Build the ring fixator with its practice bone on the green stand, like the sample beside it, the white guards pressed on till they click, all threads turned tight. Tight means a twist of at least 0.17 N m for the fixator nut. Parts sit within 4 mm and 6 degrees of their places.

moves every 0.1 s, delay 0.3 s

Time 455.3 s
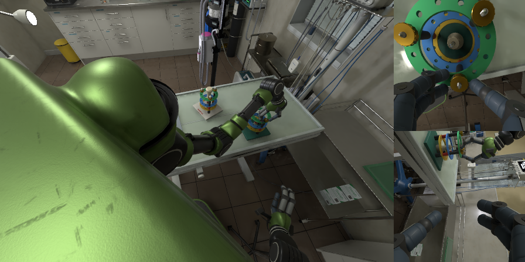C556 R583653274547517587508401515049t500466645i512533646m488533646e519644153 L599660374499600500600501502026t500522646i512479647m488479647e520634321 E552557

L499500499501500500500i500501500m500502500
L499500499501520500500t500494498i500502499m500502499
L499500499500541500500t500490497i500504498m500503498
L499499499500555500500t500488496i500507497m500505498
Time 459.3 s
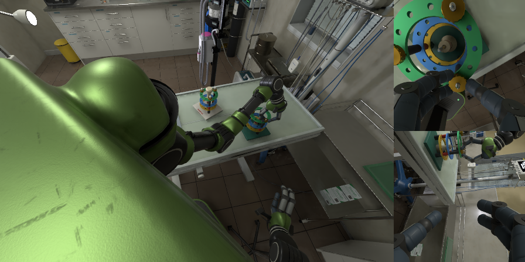C556 R583653274547517587508401515049t500466645i512533646m488533646e519644153 L599660373499600501582501442015t500516645i512484647m488485646e525626328 E552557

Lt500502500i500498500m500498500
L499499500500500500500t500503500i500497500m500497500
L500499500501480500500t500504500i500496500m500496500
L500500500501459500500t500506500i500494500m500494500
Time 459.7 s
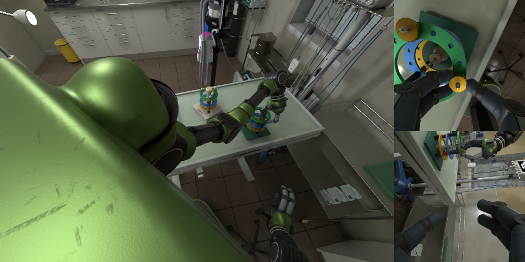C556 R583653273547517587509401515049t500466645i512533646m488533646e519644153 L599660373500600500544500410017t500518645i512483647m488484646e528620332 E552557

L499499499500444500500
L499499499500439500500m500496501
L499499499500439500500
L500499499500439499500t500496501i500505500m500503501
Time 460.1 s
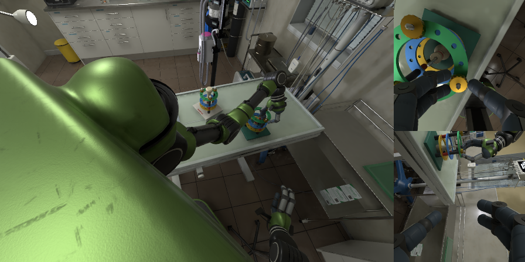C556 R583653273547517587509401515049t500466645i512533646m488533646e519644153 L599660374500600501568501426027t500523645i512478647m488479646e525626329 E552557

L500499499501439499500t500496500m500505500
L500499499501441499500t500495500i500506500m500506500
L500499499501456499500t500494500i500506500m500506500
L500499499500474499500i500506500m500506500
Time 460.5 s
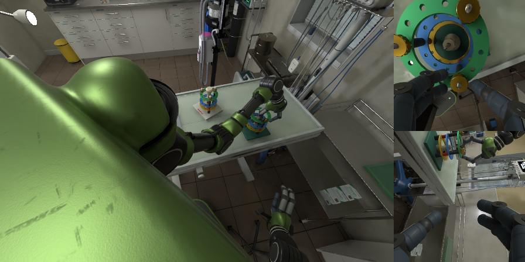C556 R583653273547517587508401515049t500466645i512533646m488533646e519644153 L599660374499600500599501483030t500524645i512477647m488477647e521632323 E552557

L499499499500489500500t500495500i500506500m500506500
L499500499500500501500t500500499i500501500m500503500
L499500499500520501500t500496498i500503498m500503498
L499500499500541500500t500493497i500506497m500505497
